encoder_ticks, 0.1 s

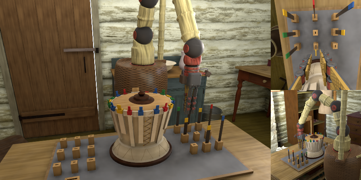R joints 6 19 37 95 0 29 99, 552 -54 194, 0 0 -100, 97 -25 0, 22. Torso joints 410. Base. Camera 1141 -642 551, -84 44 -32, 47 88 0
2116,2260,2473,3123,2049,2383,3171,22,410,0,0,2048

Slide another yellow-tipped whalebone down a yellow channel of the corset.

2116,2265,2475,3120,2048,2379,3177,13,410,0,0,2048
